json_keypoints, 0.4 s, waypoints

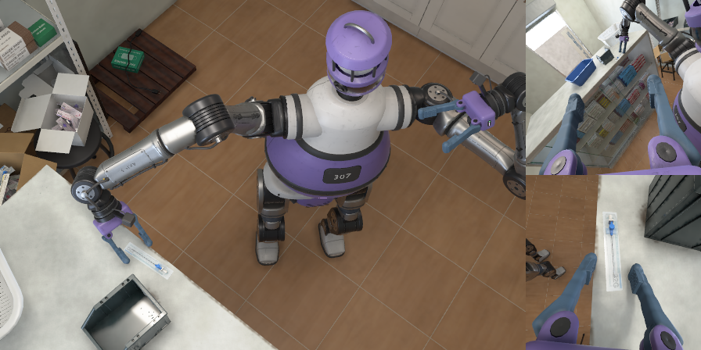R 388 -605 19, 53 36 -77, 56 -83 0, 52. L 279 116 288, 21 -94 -26, -95 -14 -27, 100. Camera 838 -392 1295, -43 9 -90, 13 99 4
{"right": {"points": [324.6, -648.9, 110.6, 368.0, -575.5, 18.8, 408.9, -635.3, 18.9]}, "left": {"points": [253.1, 229.2, 319.9, 221.7, 107.8, 272.2, 336.0, 124.8, 304.6]}}

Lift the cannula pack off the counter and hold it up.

{"right": {"points": [327.1, -648.0, 105.4, 379.8, -589.0, 13.4, 400.6, -618.7, 13.4]}, "left": {"points": [253.4, 229.1, 319.7, 221.9, 107.8, 272.0, 336.2, 124.7, 304.4]}}
